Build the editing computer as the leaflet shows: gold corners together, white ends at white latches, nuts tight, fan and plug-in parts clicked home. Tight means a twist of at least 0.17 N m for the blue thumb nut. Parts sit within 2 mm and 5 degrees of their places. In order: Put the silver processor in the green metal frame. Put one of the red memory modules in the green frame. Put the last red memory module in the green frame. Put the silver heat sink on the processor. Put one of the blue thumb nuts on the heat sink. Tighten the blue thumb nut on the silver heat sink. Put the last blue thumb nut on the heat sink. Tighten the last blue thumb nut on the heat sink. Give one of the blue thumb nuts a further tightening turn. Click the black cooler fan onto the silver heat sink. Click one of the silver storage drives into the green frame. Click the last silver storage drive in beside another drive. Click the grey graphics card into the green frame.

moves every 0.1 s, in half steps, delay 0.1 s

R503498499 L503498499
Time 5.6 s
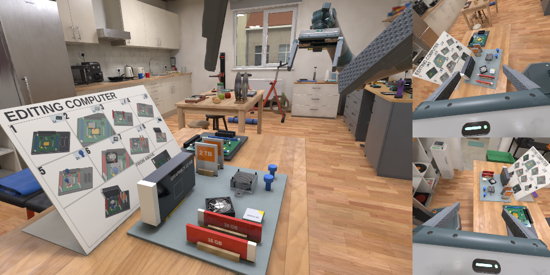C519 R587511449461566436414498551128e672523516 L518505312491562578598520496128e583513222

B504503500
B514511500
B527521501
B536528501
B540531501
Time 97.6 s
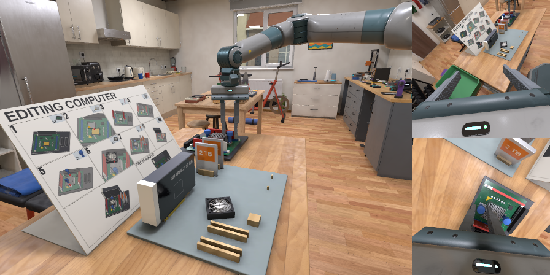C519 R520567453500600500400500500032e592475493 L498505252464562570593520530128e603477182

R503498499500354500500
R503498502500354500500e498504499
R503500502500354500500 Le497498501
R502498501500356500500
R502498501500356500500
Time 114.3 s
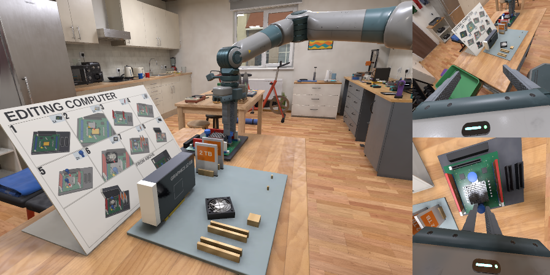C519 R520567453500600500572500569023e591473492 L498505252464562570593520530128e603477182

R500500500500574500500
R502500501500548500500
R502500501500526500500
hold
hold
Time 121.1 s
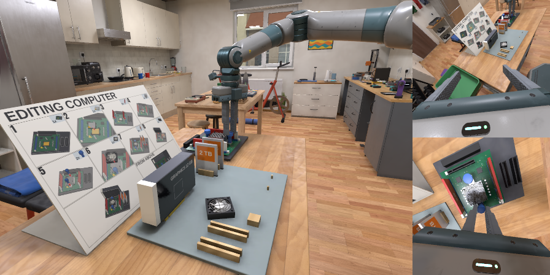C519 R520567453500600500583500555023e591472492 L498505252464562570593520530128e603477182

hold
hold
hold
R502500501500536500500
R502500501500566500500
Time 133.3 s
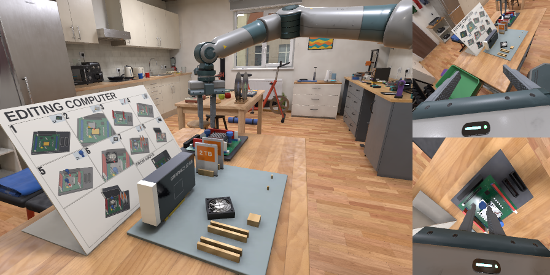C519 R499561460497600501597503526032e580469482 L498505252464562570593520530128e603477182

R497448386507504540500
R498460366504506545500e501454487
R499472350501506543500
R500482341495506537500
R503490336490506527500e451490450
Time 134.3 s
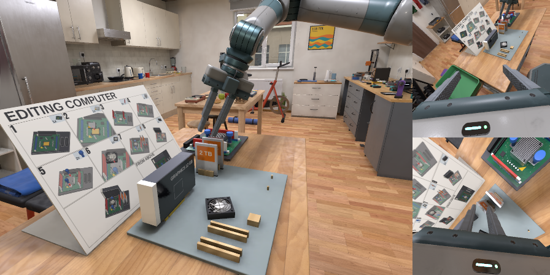C519 R499551403460592501591539516032e570457468 L498505252464562570593520530128e603477182

R521532345491506461500
R523546356497506456500
R524556370500506455500
R521564393501504461500
R518564419502502471500
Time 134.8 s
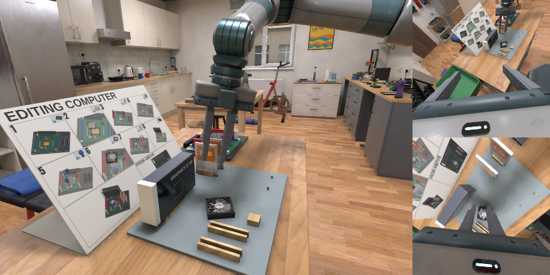C519 R502559372485599498598515510032e554463442 L498505251464562570593520530128e603477182

R514556448503502481500
R508542472
R505524489
R502512497
hold
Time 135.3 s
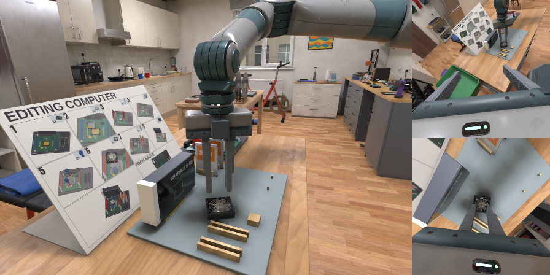C519 R505570360500600500600500509032e548473428 L498505252464562570593520530128e603477182

hold
hold
R503502502500500500540
R503508502500500500540
R503518502500498500526
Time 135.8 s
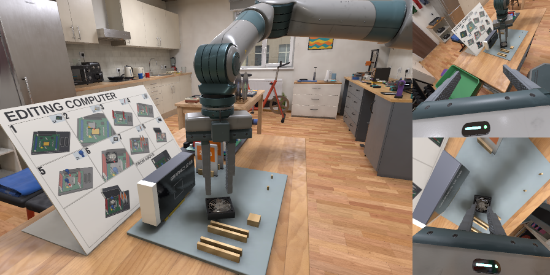C519 R504570360500600500600500509035e548473428 L498505251464562570593520530128e603477182

R503528502
R503540502
R503546502
R503544502
R502536501
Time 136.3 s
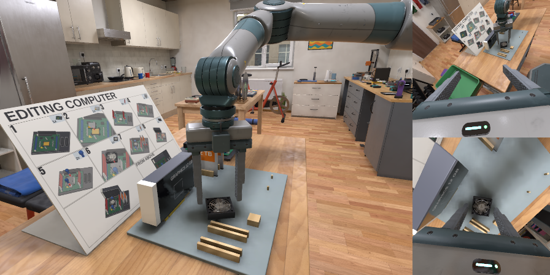C519 R505577360500600501600500510076e547477427 L498505251464562570593520530128e603477182

R502524501
R503516502
hold
hold
hold
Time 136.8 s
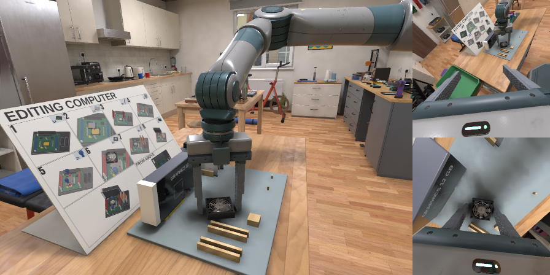C519 R505583360500600500600500509076e547481427 L498505252464562570593520530128e603477182

hold
R502498501498500499460
R502498501498500499460
R502498501500500500460
R502498501500500500490
R502494501500500500490
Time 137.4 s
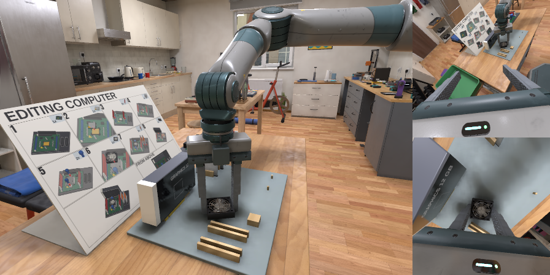C519 R505583360500600500600500509059e547481427 L498505252464562570593520530128e603477182

R502486501500500500490
R503470507499498502500
R503448514500498504500e506460513
R501424532498494511500
R500404552497488519500
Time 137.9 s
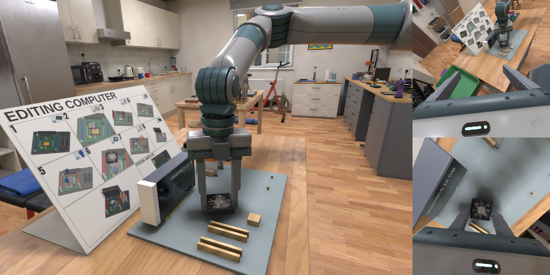C519 R505580361500600500599500510059e547478428 L498505251464562570593520530128e603477182

R499394580498478529500
R496396607500470540500
R497406631505462544500
R498422648511456545500
R501438658519452538500e592454630
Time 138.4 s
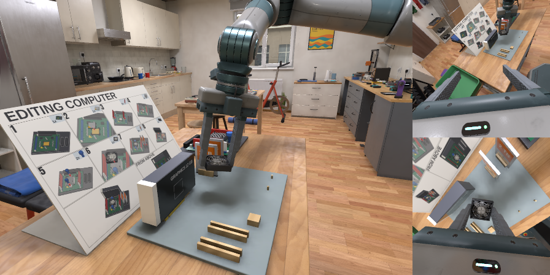C519 R503559378478597498594522526059e557462449 L498505252464561570593520530128e603477182

R504452664525450528500e594464617
R507464671532448513500e590468600
R512476674533448500500e588478589
R516488676532448487500e579486574
R518500676528450475500e567514569
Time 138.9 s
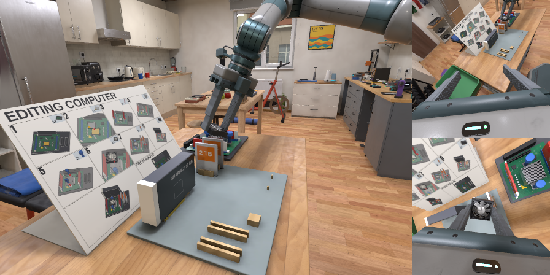C519 R504549411461592502573530561059e576454474 L498505252464562570593520530128e603477182

R520514669519450462500e551536558
R524532660510452454500e530554545
R524546641502456452500
R523556617496464457500
R518558587497472467500
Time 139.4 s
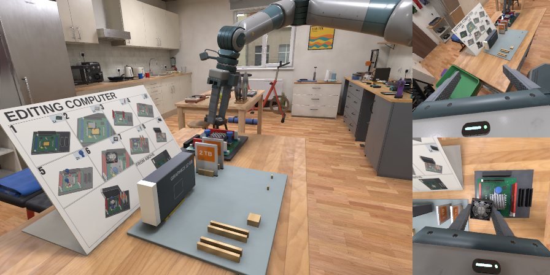C519 R507553445484599503551505586059e587460486 L498505252464562570593520530128e603477182

R513554558497482479500
R509540534
R505524515
hold
R503502502500500500500
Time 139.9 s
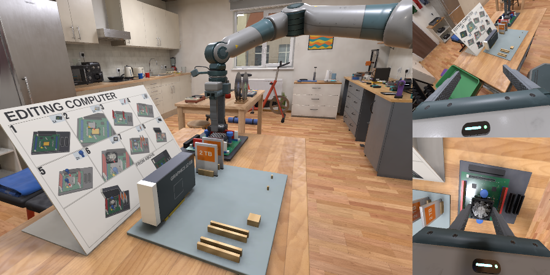C519 R509564458500600500540500592059e585468486 L498505252464562570593520530128e603477182

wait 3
R502498501
hold
hold
R502504501
R503508502
R504518500500498500500
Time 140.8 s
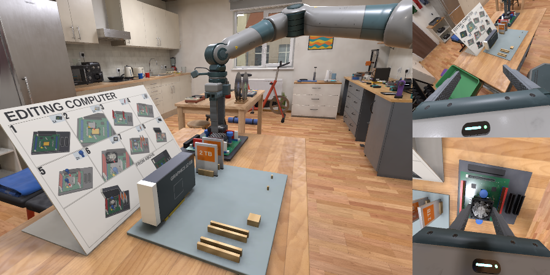C519 R509564458500600500540500592059e585468486 L498505252464562570593520530128e603477182

R504526500
R504530500
R502530501
R502526501
R502526501
